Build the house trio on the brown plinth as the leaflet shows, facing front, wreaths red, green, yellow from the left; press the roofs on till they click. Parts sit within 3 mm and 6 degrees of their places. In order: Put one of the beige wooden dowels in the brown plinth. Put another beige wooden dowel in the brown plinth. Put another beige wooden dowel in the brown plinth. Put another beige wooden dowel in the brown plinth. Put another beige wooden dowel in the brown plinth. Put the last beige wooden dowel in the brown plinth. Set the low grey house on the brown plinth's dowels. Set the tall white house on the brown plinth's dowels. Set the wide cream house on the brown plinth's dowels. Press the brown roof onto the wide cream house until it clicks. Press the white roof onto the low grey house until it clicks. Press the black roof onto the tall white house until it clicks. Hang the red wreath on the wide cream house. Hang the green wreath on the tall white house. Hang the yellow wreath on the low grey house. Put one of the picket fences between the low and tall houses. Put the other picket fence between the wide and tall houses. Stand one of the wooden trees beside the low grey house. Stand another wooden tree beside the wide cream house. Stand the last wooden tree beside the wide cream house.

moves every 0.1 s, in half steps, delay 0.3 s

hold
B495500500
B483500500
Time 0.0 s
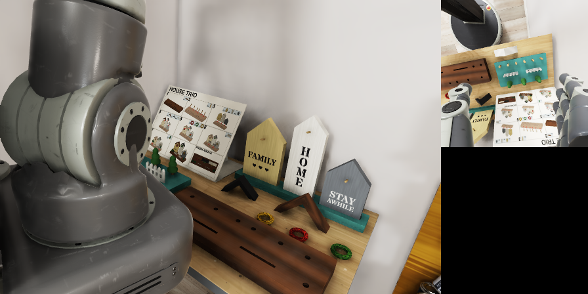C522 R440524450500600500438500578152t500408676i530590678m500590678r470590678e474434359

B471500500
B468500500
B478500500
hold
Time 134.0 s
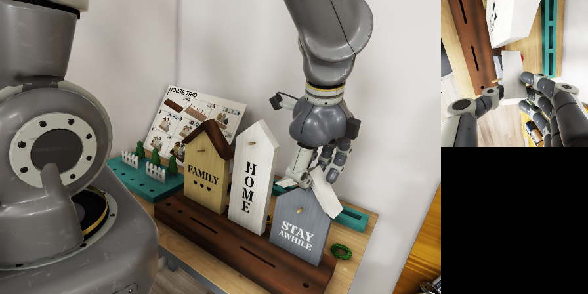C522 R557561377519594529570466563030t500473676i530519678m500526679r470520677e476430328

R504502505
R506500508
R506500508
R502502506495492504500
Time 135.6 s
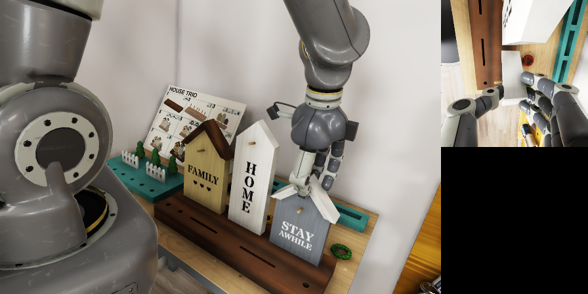C522 R557566378512598517560480577030t500473676i530519677m500526678r470520677e482432337

Rt500521492i500487495m500483493r500494498
R500504500t500523491i500486495m500481493r500492498
R500508500
R500512500
R500518500
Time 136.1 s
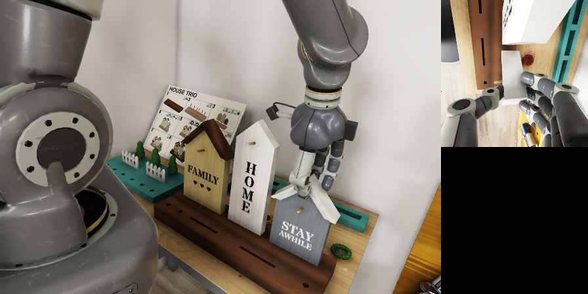C522 R557566378513598516560480578030t500473675i530519677m500526678r470520677e481432337

R500522500e506506518
R499524498t500524490i500487496m500485495r500489496
R499524498
hold
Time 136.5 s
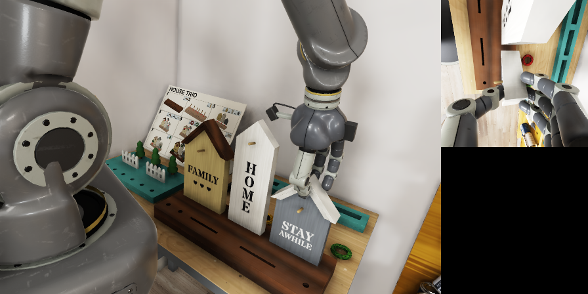C522 R557566378513598517560479577030t500473675i530519677m500526678r470520677e482432338

R499514498
R499502498
R500498500
R500498500
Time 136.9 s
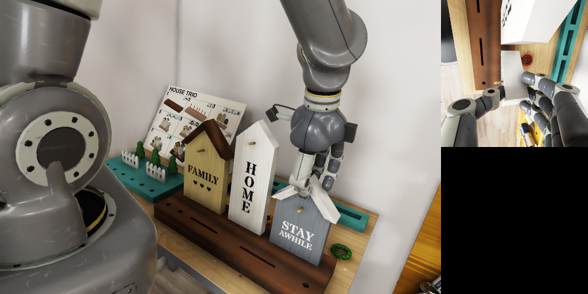C522 R557567378513598518559478577030t500474674i530520677m500527679r470521677e481432338

hold
hold
Rt500521492i500487495m500485495r500489496
Rt500510497i500494498m500493498r500495498
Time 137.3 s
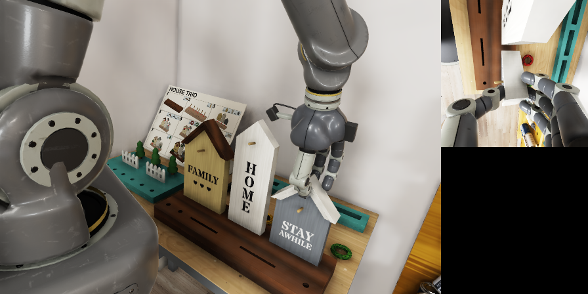C522 R557566378513598517560479577030t500474674i530520678m500527679r470521677e481432338

Rt500499500i500501500m500501500r500501500
Rt500498500i500502500m500502500r500502500
Rt500497500i500503500m500503500r500503500
Rt500497500i500505500m500503500r500505500
Rt500490500i500516500m500508499r500514500
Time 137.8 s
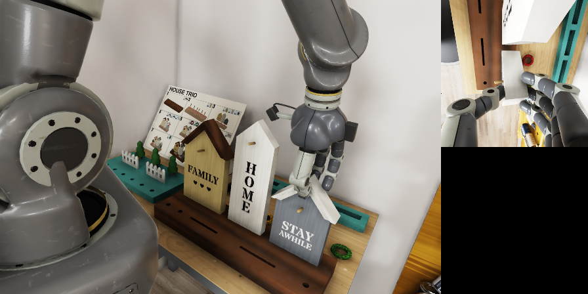C522 R557566378513598516560479577034t500472675i530521678m500530679r470522677e481432338

Rt500490501i500518500m500508499r500514501
Ri500512500m500505499
Ri500504501
hold
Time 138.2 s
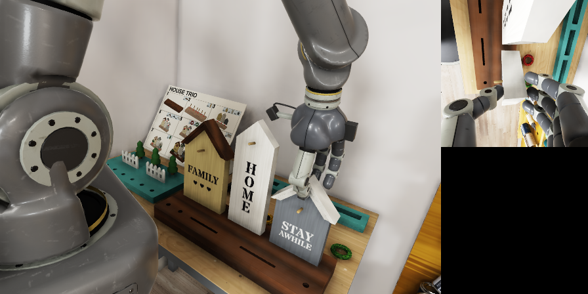C522 R557566378513598516560480578048t500465675i530534678m500536678r470533677e481432338

Rt500498500i500499500
hold
Rt500499500
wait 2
R500494500
R500484500
R500468500
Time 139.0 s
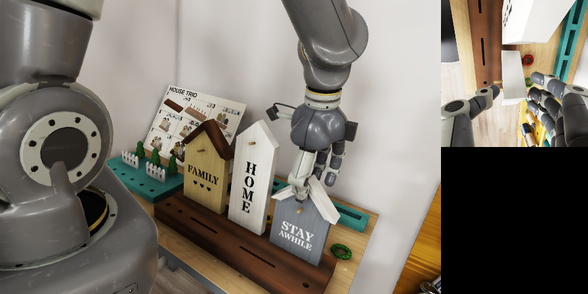C522 R557566378513598516560480578054t500461676i530537678m500538678r470537678e481432338

R500454500
R498448504
R500452510498498501500
R503462528497494502500
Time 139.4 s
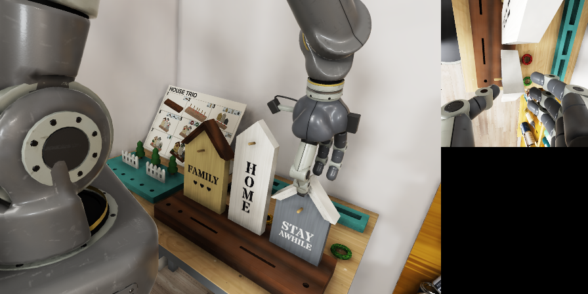C522 R557560378513598516560479578054t500461676i530537678m500538678r470537678e478431334

R504474552497492502500
R507488578495492504500
R507502595495490504500
R506516604495490504500
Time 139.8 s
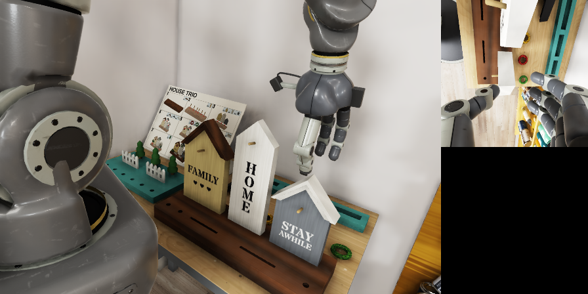C522 R558551384511598515557481580054t500461676i530537678m500538678r470537678e476431333

R500528603497490502500t500498500i500502500m500501500r500502500
R494538598498490501500
R486548594500492500500
R474554588500492500500m500501500
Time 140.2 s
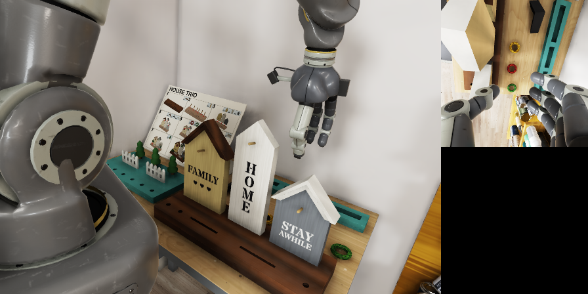C522 R559554406507599512551486585054t500460676i530537678m500538678r470538678e483436349

R463558581500492500500e501532560
R455560577502494499500
R449562572503494498500
R445562567
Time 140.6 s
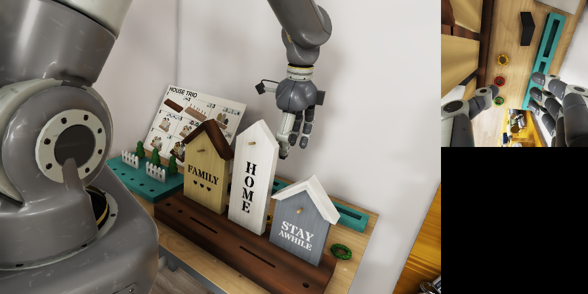C522 R553565426506599510546488588057t500459676i530539678m500539678r470539678e486444364

R445564562503496500500
R442566559503494500500
R447566556503494500500
R456562544
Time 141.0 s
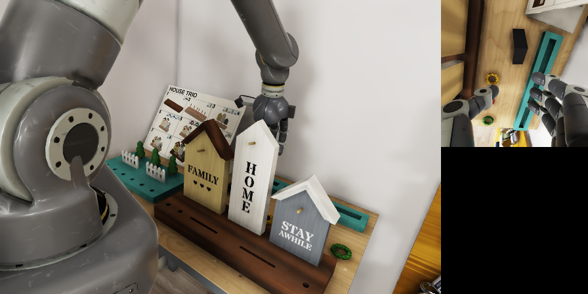C522 R541579441505599511543487589057t500459676i530539678m500539678r470539678e485451375

R467556533502496499500
R480542520
R490528507
R497514500
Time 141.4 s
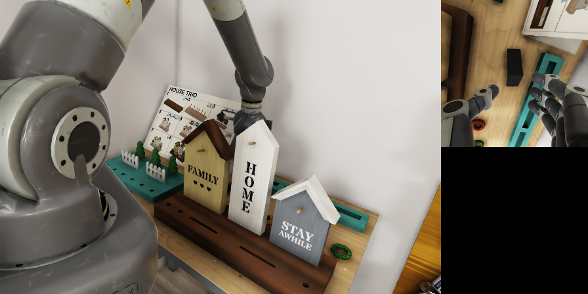C522 R531595452505599512539487591057t500459676i530539678m500539678r470539678e483459384

hold
hold
R500500500
hold
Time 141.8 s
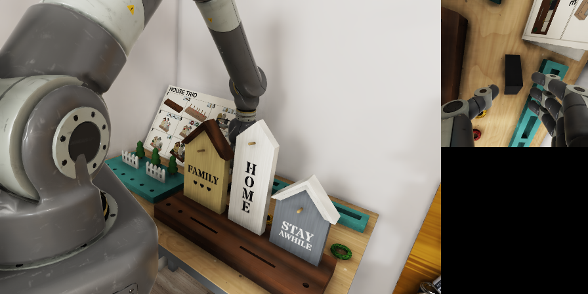C522 R530597452505599512539486591057t500459676i530539678m500539678r470539678e484461386

R503502500
R504506502
R505516504500502500500
R504526502
R503534500
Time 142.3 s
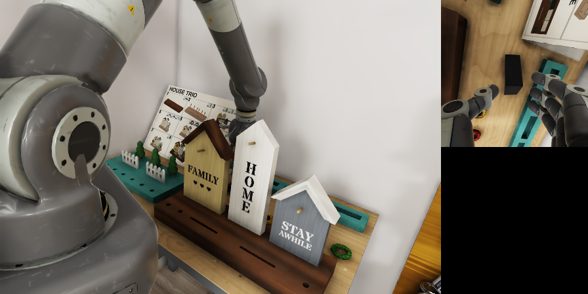C522 R531598452505599513539486591057t500459676i530539678m500539678r470539678e484461386

R502538499
R500538500t500505500i500495500m500495500r500495500
R498530501
R498518501m500495500r500495500
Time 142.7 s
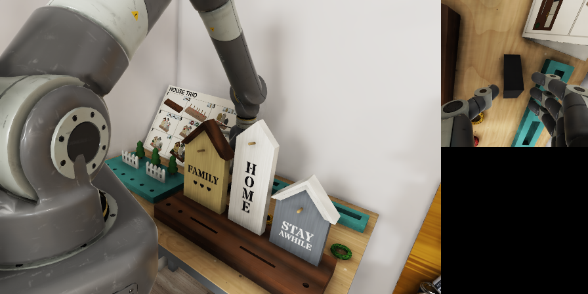C522 R531605452505599512540487591057t500459676i530539678m500539678r470539678e486466389

Rt500505500i500495500m500495500r500495500
R502500499t500505500i500495500m500495500r500495500
Rt500505500m500495500r500495500
Rt500505500i500495500m500495500r500495500
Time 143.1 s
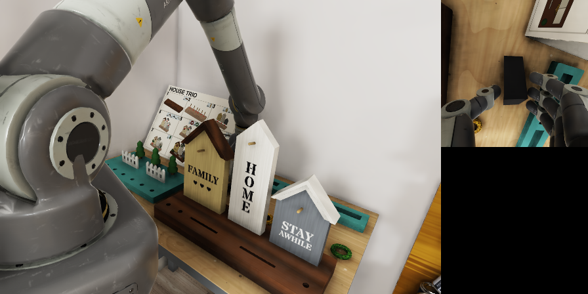C522 R531610453505599512540487591047t500464676i530534678m500534678r470534678e487468391

Rt500505500i500495500m500495500r500495500
Rt500505500m500495500r500495500
Rt500505500i500495500m500495500r500495500
Rt500499500i500495500m500500501r500495500
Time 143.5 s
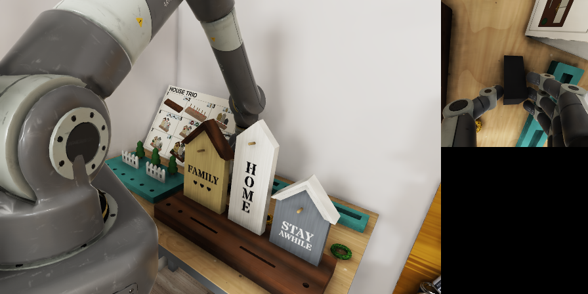C522 R531610453505599513540486591035t500469676i530528678m500528678r470528678e487468391

Rt500503499i500499499m500498499r500499499
Rt500514495i500495498m500493497r500494498
Rt500524491i500491497m500488496r500490497
Rt500527489i500488496m500486496r500487496
Rt500525490i500487496m500484495
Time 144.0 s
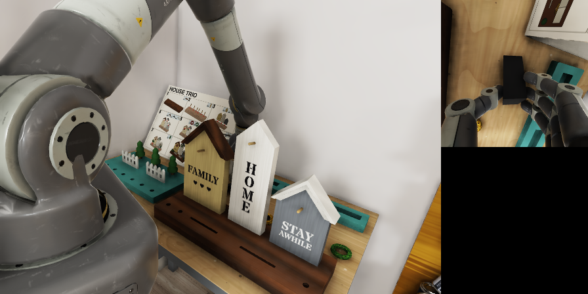C522 R531609453505599513540486591032t500470676i530525678m500526678r470524678e487468391

Rm500482494
R499494498m500480493
R499484498i500490498
R500468500503502500500
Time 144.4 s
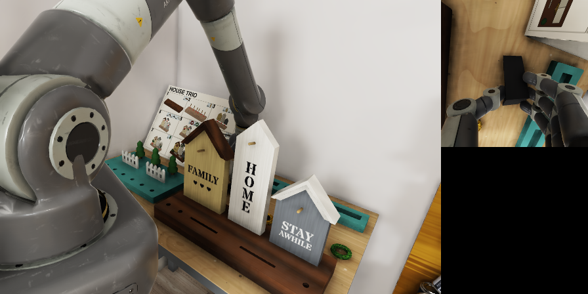C522 R531609453506599513540486591029t500475674i530522676m500527679r470522677e487468390

R500454497
R500436490504504502500e484458469
R497422480506506505500
R495410471508506507500
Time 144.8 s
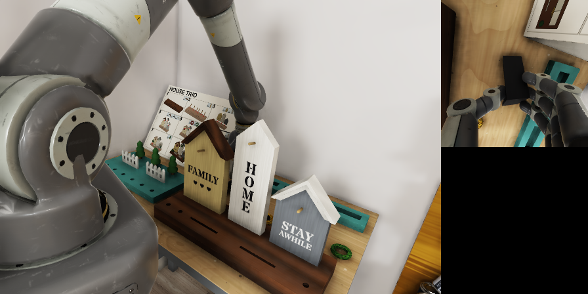C522 R531604453505599514541485590029t500475674i530522677m500527679r470522677e486464387

R501404462509506508500
R503404458509506508500
R506406455510506507500
R508408454509504506500
